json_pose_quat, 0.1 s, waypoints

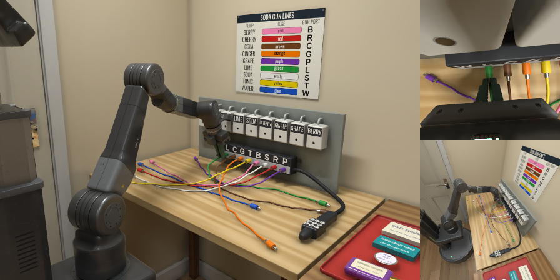R 712 117 74, 37 0 -93, 1 -100 0, 8. Base. Camera -368 -861 501, 70 68 -24, 70 -72 1
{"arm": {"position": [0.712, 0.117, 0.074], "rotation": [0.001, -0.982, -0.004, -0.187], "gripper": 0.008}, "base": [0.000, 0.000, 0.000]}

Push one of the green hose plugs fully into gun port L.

{"arm": {"position": [0.713, 0.117, 0.074], "rotation": [0.002, -0.982, -0.004, -0.189], "gripper": 0.022}, "base": [-0.001, 0.000, 0.000]}
